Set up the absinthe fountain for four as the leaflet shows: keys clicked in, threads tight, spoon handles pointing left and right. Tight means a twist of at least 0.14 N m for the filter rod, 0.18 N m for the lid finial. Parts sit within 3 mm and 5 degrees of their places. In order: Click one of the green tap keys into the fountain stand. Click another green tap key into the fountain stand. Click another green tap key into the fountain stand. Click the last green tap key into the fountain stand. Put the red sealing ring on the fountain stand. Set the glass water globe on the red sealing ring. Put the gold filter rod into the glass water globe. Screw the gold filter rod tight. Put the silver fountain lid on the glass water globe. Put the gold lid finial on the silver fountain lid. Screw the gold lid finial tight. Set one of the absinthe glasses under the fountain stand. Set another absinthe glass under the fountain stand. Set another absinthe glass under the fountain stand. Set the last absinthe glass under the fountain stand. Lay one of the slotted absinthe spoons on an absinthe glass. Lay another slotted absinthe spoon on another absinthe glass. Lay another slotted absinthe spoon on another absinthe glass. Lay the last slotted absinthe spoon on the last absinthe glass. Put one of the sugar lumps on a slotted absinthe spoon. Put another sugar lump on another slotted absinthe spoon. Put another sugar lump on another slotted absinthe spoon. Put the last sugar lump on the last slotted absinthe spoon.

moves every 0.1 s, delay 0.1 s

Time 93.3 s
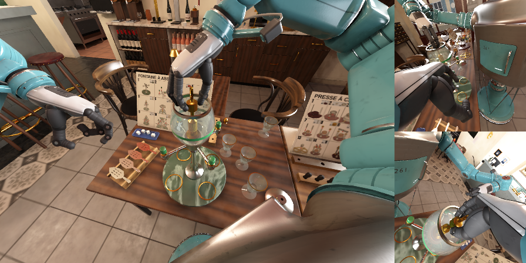C548 R497549317499600498412498453024t515527625i524566626m506566625e585521323 L438563294510588453402499478034t515487611i516419611m506457574e397557255

R500500499500486500500t500502499i499497499m500499500
Rt501509497i499494498m500498499
R501501500501502500500t502517495i498492497m500495497
R501501500500520499500t503522493i498489496m500492496
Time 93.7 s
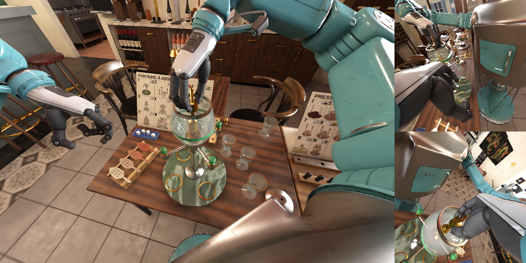C548 R497549317498600497431497428021t515528625i524564626m506564626e578522326 L438563294510588453402499479034t515487611i516419611m506457574e397557255

R501500500500542498500e530492485
R501500500500553499500
R500500500499554499500i498489497
R500500500499554500500t504519494
